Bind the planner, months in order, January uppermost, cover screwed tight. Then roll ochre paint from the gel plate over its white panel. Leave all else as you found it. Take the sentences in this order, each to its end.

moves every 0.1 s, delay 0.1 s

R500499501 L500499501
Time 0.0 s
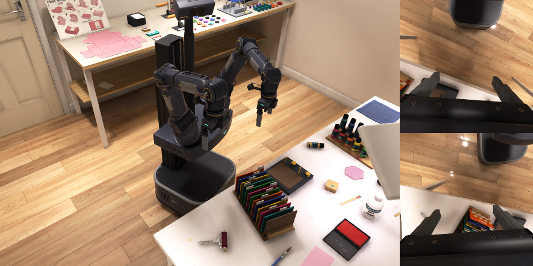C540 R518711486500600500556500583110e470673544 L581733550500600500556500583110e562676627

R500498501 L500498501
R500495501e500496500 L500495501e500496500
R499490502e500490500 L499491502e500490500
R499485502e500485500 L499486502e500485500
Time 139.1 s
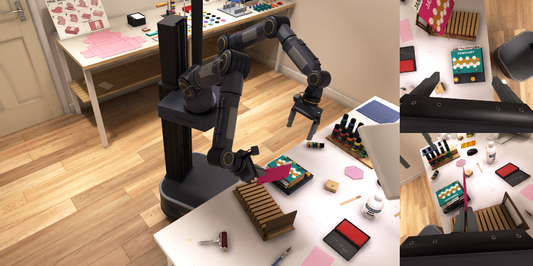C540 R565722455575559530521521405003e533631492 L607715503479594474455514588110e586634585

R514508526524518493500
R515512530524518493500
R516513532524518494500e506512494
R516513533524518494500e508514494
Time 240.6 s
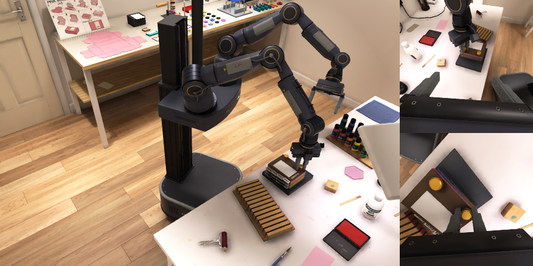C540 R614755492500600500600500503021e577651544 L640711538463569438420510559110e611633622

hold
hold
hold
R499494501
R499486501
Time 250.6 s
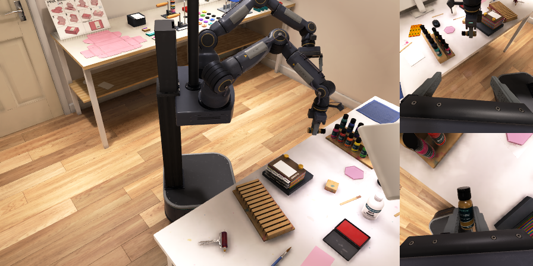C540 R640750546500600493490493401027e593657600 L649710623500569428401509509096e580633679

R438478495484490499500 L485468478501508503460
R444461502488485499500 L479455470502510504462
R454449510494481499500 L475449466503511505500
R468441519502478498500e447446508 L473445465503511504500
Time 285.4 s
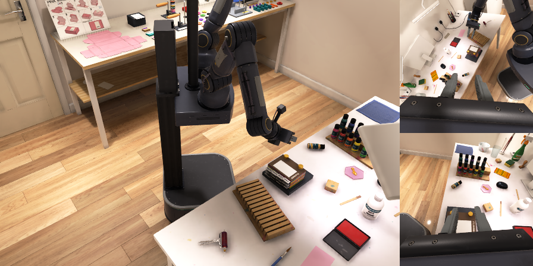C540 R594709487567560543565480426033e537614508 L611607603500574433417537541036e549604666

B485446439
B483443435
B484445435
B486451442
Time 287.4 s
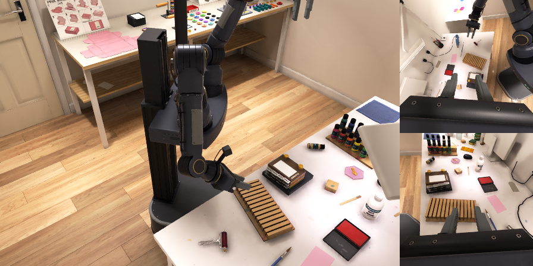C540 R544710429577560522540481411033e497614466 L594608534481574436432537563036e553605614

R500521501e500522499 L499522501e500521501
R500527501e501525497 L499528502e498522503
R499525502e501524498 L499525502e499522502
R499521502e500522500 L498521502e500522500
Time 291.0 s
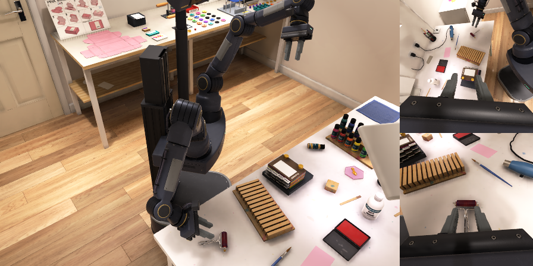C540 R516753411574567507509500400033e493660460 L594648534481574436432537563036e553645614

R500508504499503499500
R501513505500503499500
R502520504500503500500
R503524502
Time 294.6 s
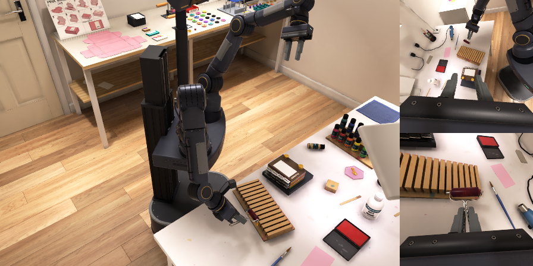C540 R549755426569572499538463415009e497650472 L594648534481574436432537563036e553645614

R555489530478481504500
R554489531478481503500
R554489532477481503500
R553489532478482503500
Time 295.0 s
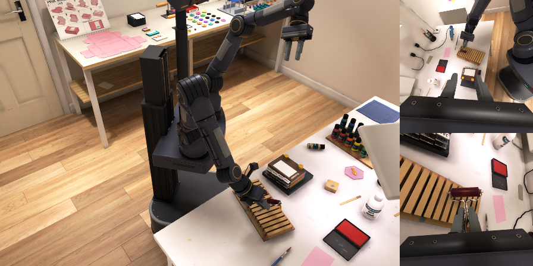C540 R572751438566575494560443444009e498647478 L594648534481574436432537563036e553645614

R553490532478482504500
R548491530480483503500
R546492529481484503500
R543494527482485503500
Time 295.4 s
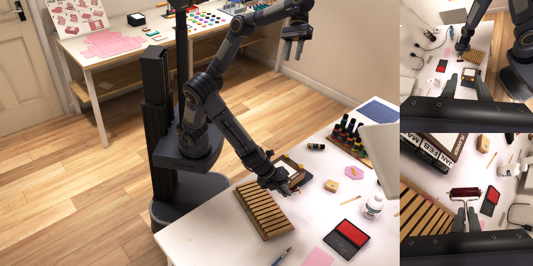C540 R593748451564576487573435480009e506647479 L594648534481574436432537563036e553645614

R545494529482484503500
R545494529482484502500
R548494532480483502500
R551496535478482503500
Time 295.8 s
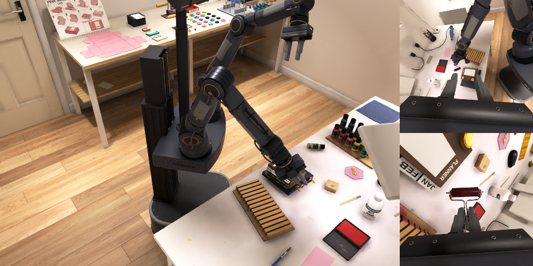C540 R611746461564574482577437513009e522646489 L594648534481574436432537563036e553645614

R553497536477481504500
R553499535478481504500
R553501535478481503500e540521547
R552503534478482503500e537525543
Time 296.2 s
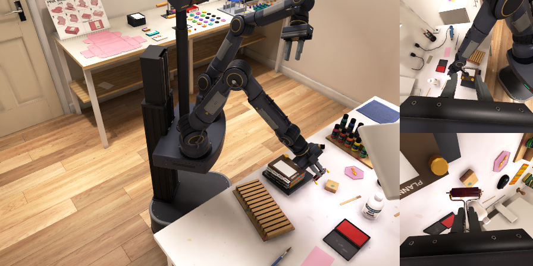C540 R633745475566572476571452551009e541650510 L594648534481574436432537563036e553645614

R553505535477481503500
R553507534478481503500
R552510534478481503500
R550511532479482503500
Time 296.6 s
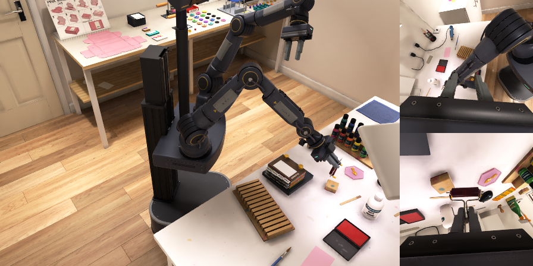C540 R655748489569567472555476580009e555662527 L594648534481574436432537563036e553645614

R546512529480484503500
R538512522484487503500
R523508513490491501500
R511504506495495500500
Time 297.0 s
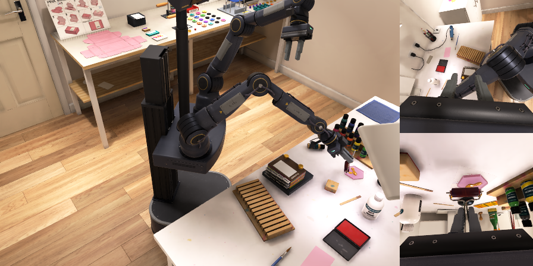C540 R674753501573562471535503593009e566678537 L594648535481574436432537563036e553645614

R503500502
hold
hold
hold
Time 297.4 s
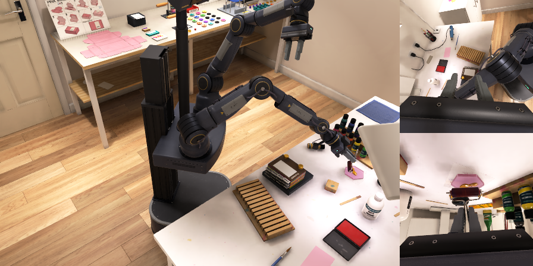C540 R678754503574561471531507595009e567680537 L594648535481574436432537563036e553645614

hold
hold
R499499499
R499499498
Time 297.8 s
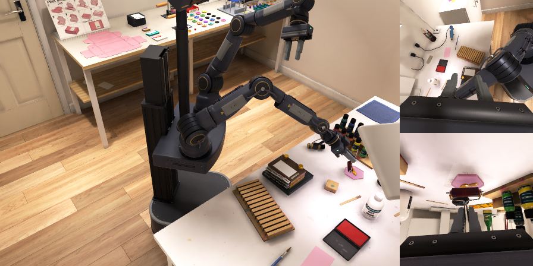C540 R678754503574561471531507595009e567680537 L594648535481574436432537563036e553645614

hold
hold
hold
R499500500
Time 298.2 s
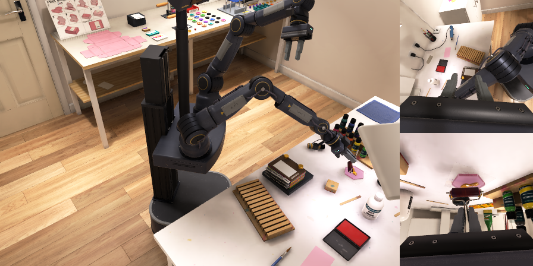C540 R678754502574561471531507595009e567680537 L594648534481574436432537563036e553645614

R499501501
R500503501
R500503501501500500500
R500504501
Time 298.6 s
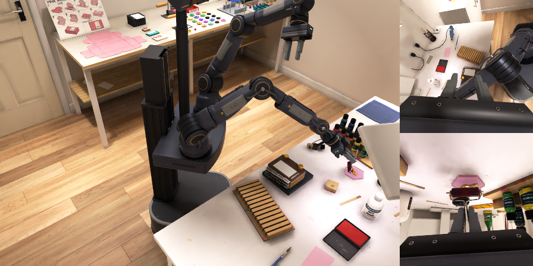C540 R678755503574561471531507595009e568681537 L594648535481574436432537563036e553645614

R500504501501500500500
R500504501501500500500
R500504501
R500504502
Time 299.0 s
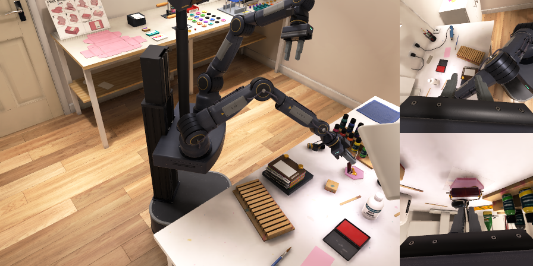C540 R678757503574562472531506595009e568682536 L594648535481574436432537563036e553645614

R499503502501500500500
R499501501
R499501500
hold
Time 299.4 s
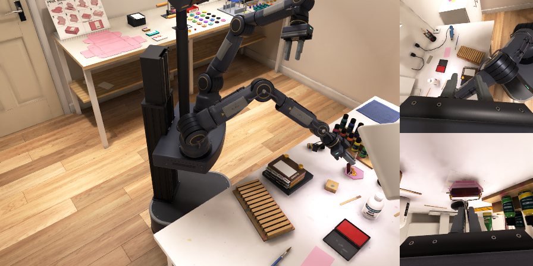C540 R678758504574562473531505595009e569683536 L594648535481574436432537563036e553645614

R499501500
R499500500
R499501500
hold
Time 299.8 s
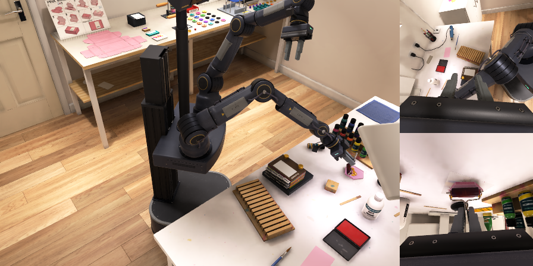C540 R678759504574562473531505595009e569683536 L594648535481574436432537563036e553645614

R499501500
hold
R499499500
hold
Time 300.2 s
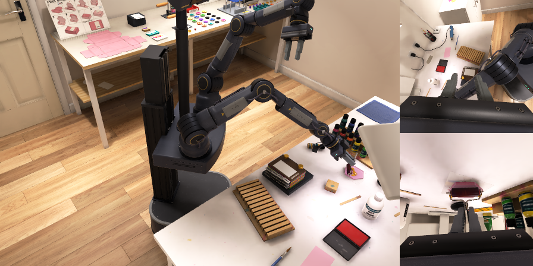C540 R678759504574562472531505595009e569684537 L594648535481574436432537563036e553645614

hold
hold
hold
hold
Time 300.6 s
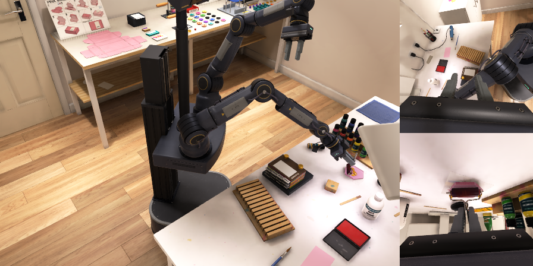C540 R678759504574562473531505595009e569684536 L594648535481574436432537563036e553645614

hold
hold
R500500499
R505500497
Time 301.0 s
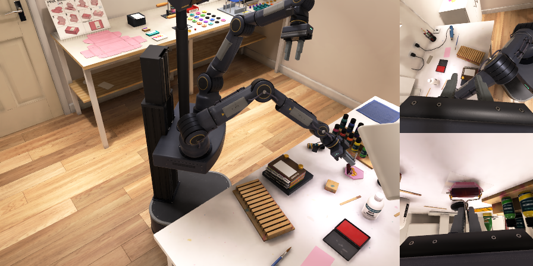C540 R678759504574562473531505595009e569683536 L594648535481574436432537563036e553645614

R510500496
R515500494
R518501493
R520501493
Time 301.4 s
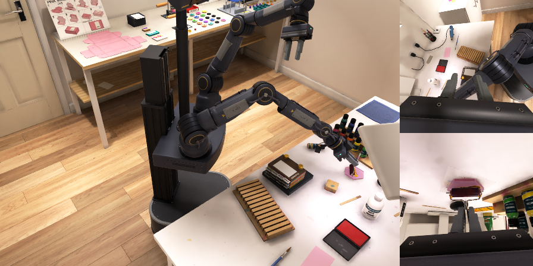C540 R682759502574562473531505595009e571686534 L594648535481574436432537563036e553645614

R518500494
R513500495
R507501497
hold
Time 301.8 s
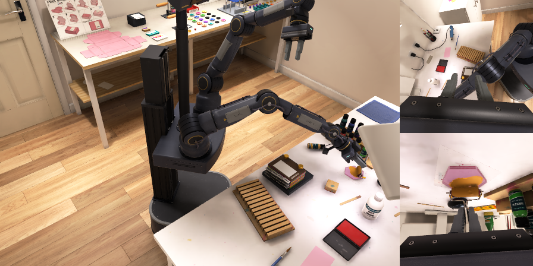C540 R690759500574562472531505595009e575693529 L594648534481574436432537563036e553645614

R500501500
hold
hold
hold
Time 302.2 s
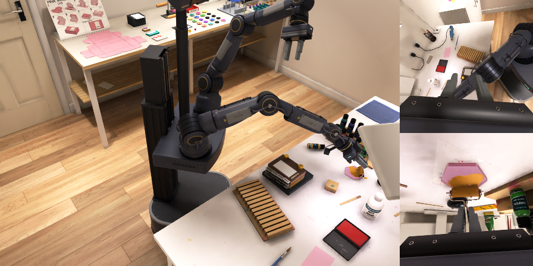C540 R691759500574562472531505595009e575695528 L594648535481574436432537563036e553645614

R498498500
R497496500
R494493501
R490490504
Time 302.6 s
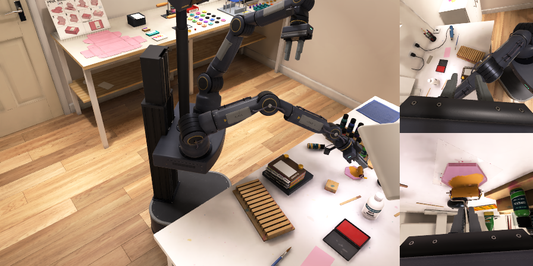C540 R691759499573562473531505595009e575694528 L594648534481574436432537563036e553645614

R484492506
R482497505
R486503504
R492505502
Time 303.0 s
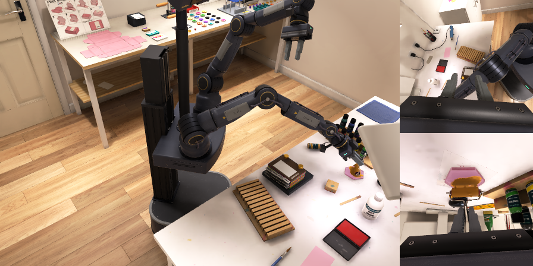C540 R685757501574562473531505595009e572687531 L594648535481574436432537563036e553645614

R496506501
R498504501
R499502501
hold
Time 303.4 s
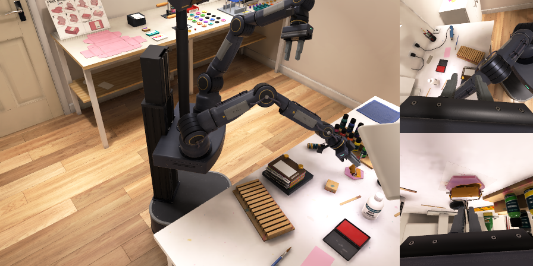C540 R683759502574562473531505595009e572687533 L594648534481574436432537563036e553645614

R499500500
hold
hold
hold
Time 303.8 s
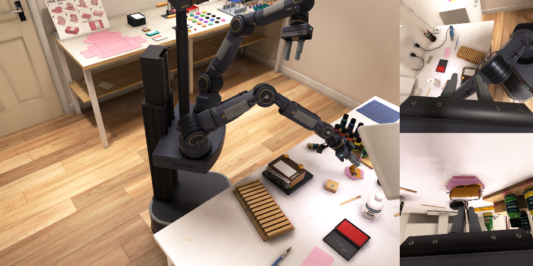C540 R683759502574562472531505595009e572687533 L594648535481574436432537563036e553645614

R500501499
R505500498
R510500496
R514500495
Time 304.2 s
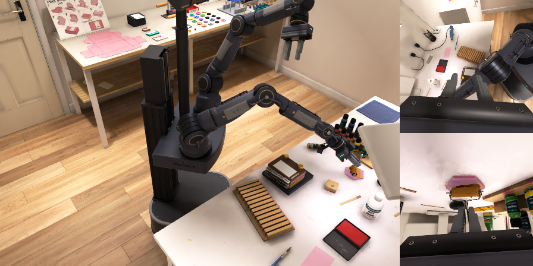C540 R684759502574562472531505595009e572688533 L594648535481574436432537563036e553645614

R514501495
R510501496
R504500498
R497500500
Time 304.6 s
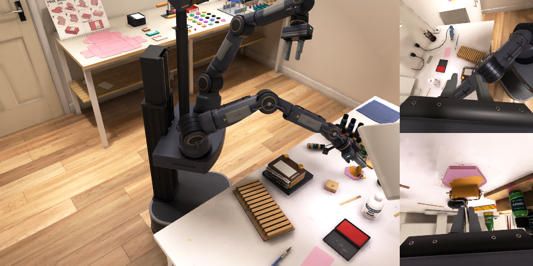C540 R690759500574562472531505595009e575693529 L594648534481574436432537563036e553645614

R491500502
R485500504
R481500506
R479500506
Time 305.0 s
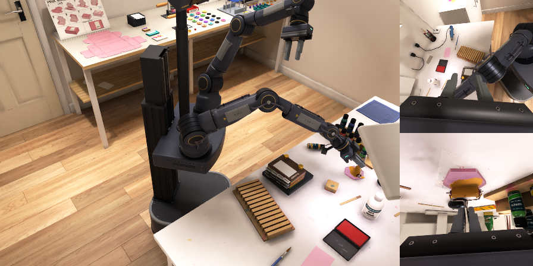C540 R687759501574562473531505595009e574691531 L594648535481574436432537563036e553645614

R479500506
R484500504
R490500503
hold
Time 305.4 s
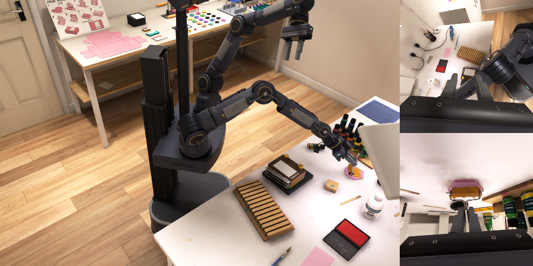C540 R680759503574562473531505595009e570685535 L594648535481574436432537563036e553645614

R498500500
hold
hold
hold
